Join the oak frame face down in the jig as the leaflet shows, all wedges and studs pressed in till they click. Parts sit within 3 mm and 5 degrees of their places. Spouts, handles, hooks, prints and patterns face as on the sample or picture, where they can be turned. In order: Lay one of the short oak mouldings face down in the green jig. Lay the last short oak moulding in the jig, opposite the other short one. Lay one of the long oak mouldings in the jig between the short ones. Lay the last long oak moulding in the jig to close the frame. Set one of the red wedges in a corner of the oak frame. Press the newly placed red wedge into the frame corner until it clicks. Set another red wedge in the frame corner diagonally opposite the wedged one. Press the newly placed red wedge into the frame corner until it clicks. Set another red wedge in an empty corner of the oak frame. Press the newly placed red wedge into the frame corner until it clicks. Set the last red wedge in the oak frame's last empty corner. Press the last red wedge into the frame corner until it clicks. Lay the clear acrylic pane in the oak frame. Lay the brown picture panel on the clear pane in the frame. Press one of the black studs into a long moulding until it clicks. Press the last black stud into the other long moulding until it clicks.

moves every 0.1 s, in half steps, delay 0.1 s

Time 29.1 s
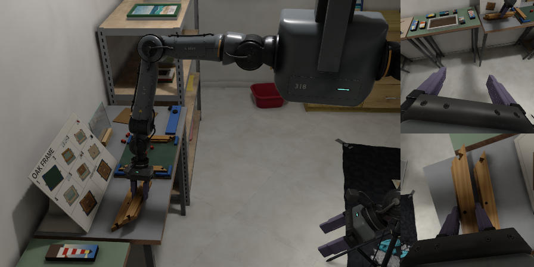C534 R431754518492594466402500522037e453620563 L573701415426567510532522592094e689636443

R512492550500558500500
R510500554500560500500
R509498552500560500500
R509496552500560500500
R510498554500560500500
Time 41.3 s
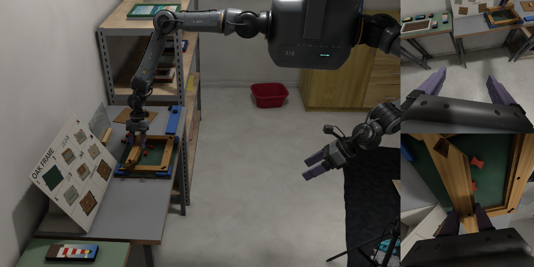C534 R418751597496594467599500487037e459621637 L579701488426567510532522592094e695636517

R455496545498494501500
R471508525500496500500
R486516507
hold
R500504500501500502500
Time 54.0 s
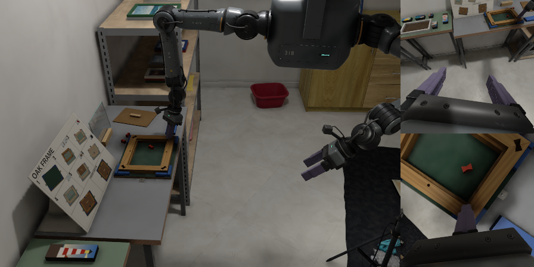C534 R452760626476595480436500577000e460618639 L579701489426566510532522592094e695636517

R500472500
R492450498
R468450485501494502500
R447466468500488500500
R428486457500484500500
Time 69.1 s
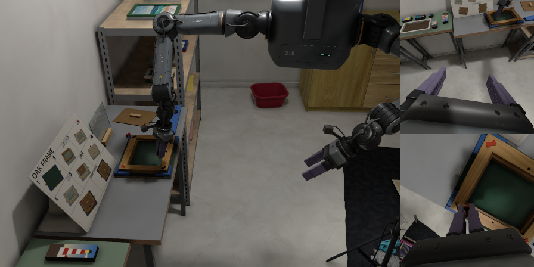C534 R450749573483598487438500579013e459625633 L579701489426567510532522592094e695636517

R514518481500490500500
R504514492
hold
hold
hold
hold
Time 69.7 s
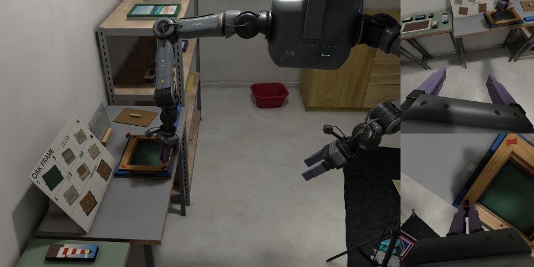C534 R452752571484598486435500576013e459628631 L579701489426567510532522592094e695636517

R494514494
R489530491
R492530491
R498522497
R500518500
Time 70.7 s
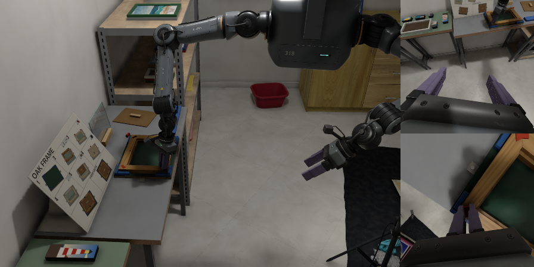C534 R450760569484598486435500576013e459635628 L579701489426567510532522592094e695636517

R500500500500500500510
R500500500500500500508
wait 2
R499498498
R493488493
R488480489
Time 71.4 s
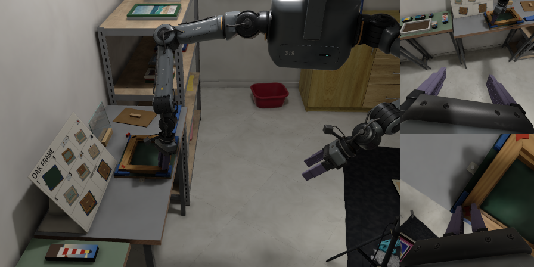C534 R450759569484598486435500576021e459635628 L579701489426567510532522592094e695636517

R489486491
R496496498
hold
R500500500500500500480
hold
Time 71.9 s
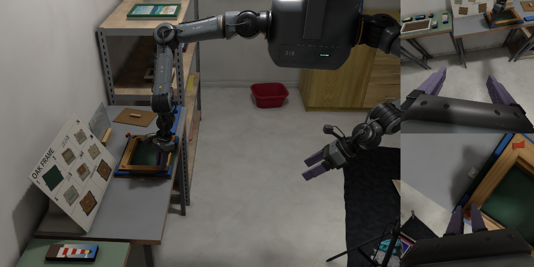C534 R448757568484598486435500576021e459633628 L579701489426567510532522592094e695636517

hold
hold
hold
hold
hold
R500506500
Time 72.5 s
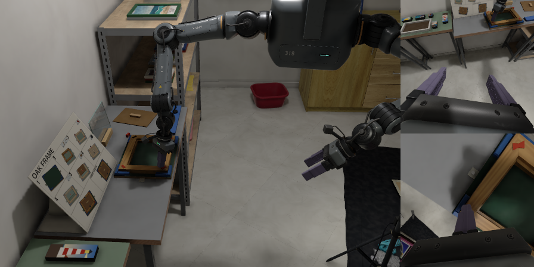C534 R448757568484598486435500576000e459633628 L579701489426567510532522592094e695636517

R500514500
R501518502
R501516502
R501516502
R504520502
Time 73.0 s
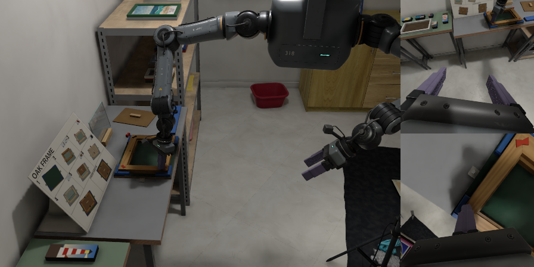C534 R448759568484598486435500576000e459635628 L579701489426567510532522592094e695636517

R505526504
R505532504
hold
hold
hold
R505512504
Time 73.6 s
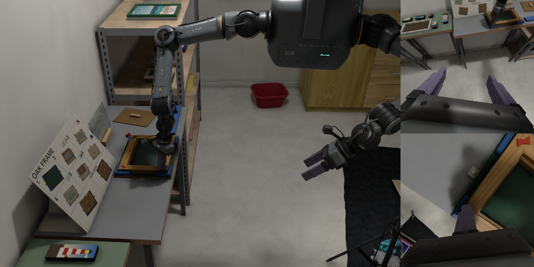C534 R448760567484598486435500576000e459636627 L579701488426566510532522592094e695636517

R502490503500500500540
R501464502
R492442506498502501500
R469452540498516504500
R450476580499530503500
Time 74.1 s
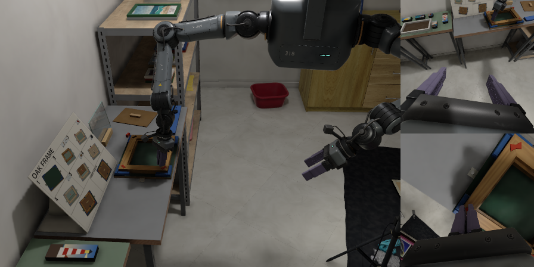C534 R448753568484598486435500576015e459630630 L579701488426567510532522592094e696636517

R438494602498538501500
R433502605498542504500
R432504606498542504500
R433506608498540504500
R431506609499540506500
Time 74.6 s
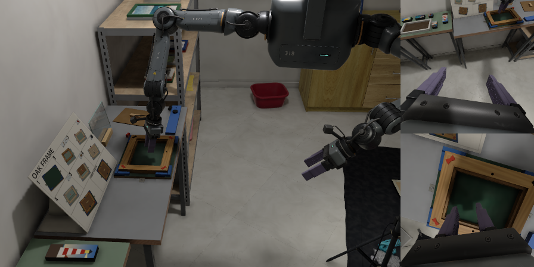C534 R431750594477597492466500594040e459618636 L579701489426567510532522592094e695636517

R433506608501542504500
R435506607501542504500
R435504607501542504500
R436504608501542504500
R435508607501540504500
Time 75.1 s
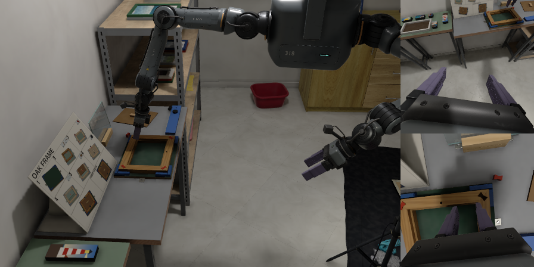C534 R411752627472596503509500600040e460617638 L579701489426567510532522592094e695636517

R442524592501534504500
R452542576501528504500
R469554543501516502500
R484554516
R491542501
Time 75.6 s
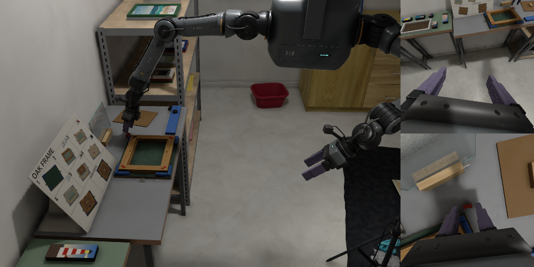C534 R398760646471595510533500594040e460630637 L579701489426567510532522592094e695636517

R494528502
hold
hold
hold
R500502500
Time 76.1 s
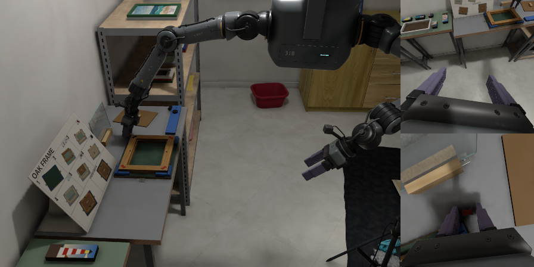C534 R397766647471595511533500594040e461638635 L579701489426567510532522592094e695636517

hold
hold
hold
R500500500500500500460
hold
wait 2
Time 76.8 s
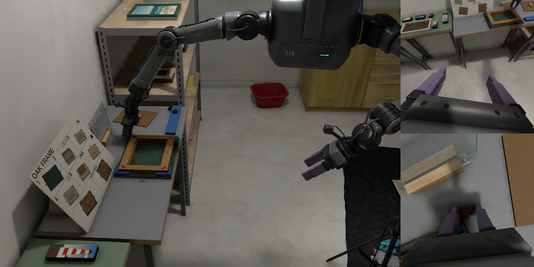C534 R397767647471595511533500594031e461638635 L579701489426567510532522592094e695636517

hold
hold
R500490500
R500470500
R504448492500506500500
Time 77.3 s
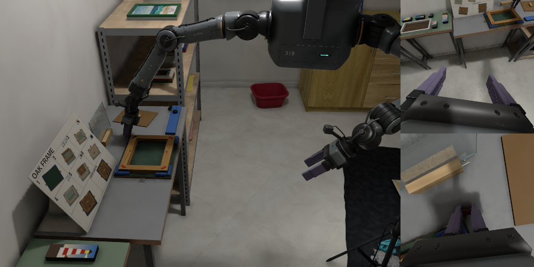C534 R397765647471595511533500594022e461637636 L579701489426567510532522592094e695636517

R514432481500516500500
R529438464500532500500
R544460447499546498500
R551478439499552498500
R550486445500550500500
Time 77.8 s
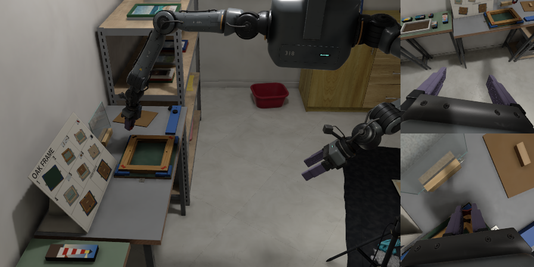C534 R406750636475595519562500579022e459620637 L579701488426567510532522592094e695636517

R535496459500538500500
R517510479500522500500
R507516493502510499500
hold
hold
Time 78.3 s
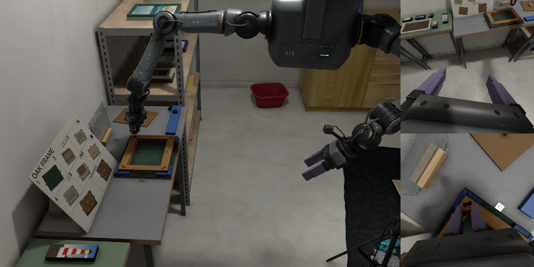C534 R411752630480595524576500565022e459622636 L579701489426567510532522592094e695636517

hold
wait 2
R492514510
R485528517
R487530513498498501500
R493522507498498501500
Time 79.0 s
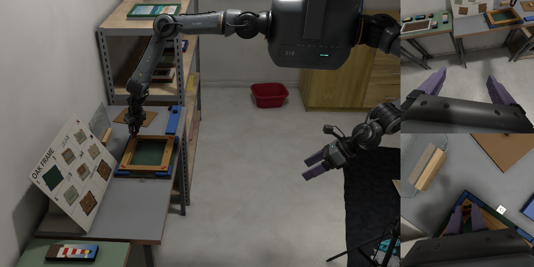C534 R409756633480595524576500565022e459627635 L579701489426567510532522592094e695636517

R497518502
R500514500
R500508500
hold
hold
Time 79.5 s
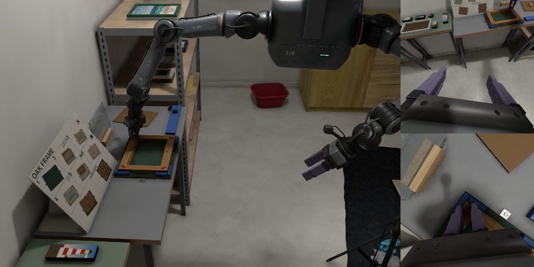C534 R408759633480595523575500566022e459629634 L579701489426567510532522592094e695636517

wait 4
R497498499
hold
hold
R497500499500500500510
R497500499500500500509
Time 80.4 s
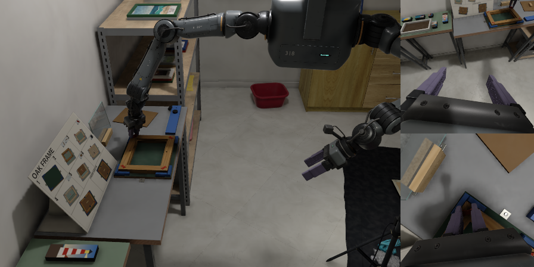C534 R408759633480595523575500566022e459630634 L579701489426567510532522592094e695636517

hold
hold
hold
hold
R501498502
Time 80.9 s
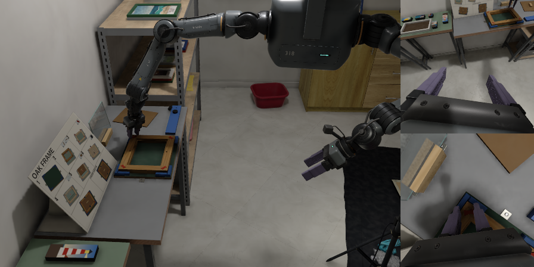C534 R408759633480595523575500566031e459630634 L579701489426567510532522592094e695636517

R497490507
R492482510
R493486507
R497494502
hold
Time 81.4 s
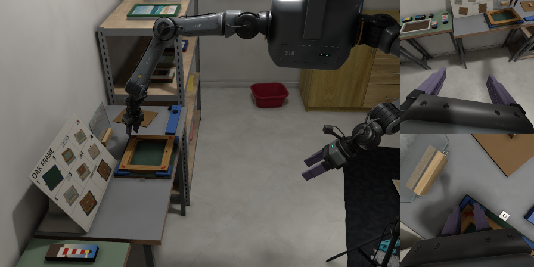C534 R406756635480595523575500566031e459627635 L579701489426567510532522592094e695636517

R500500500500500500469
hold
hold
hold
hold
hold
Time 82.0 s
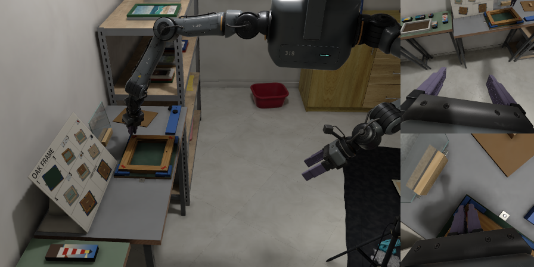C534 R407756635480595523575500566000e459627635 L579701489426567510532522592094e695636517

hold
R500508500
R500514500
R503518501
R503516501
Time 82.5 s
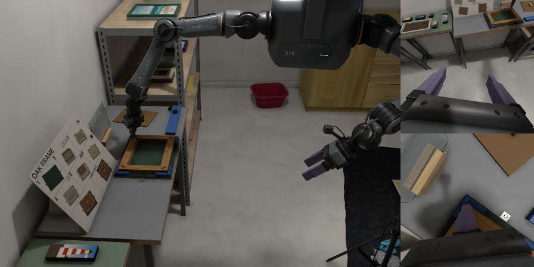C534 R407759635480595523575500566000e459630634 L579701489426567510532522592094e695636517

R502514499
R503520498
R504526499
R506530498
R506532498
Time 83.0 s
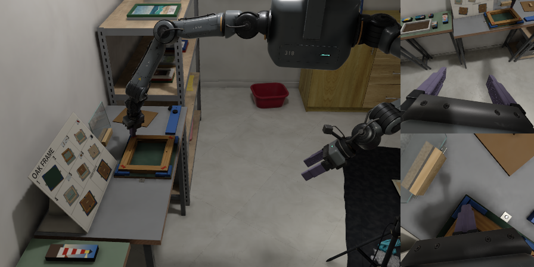C534 R407759635480595523575500566000e459630634 L579701489426566510532522592094e695636517

hold
hold
R506534498
R506538498
hold
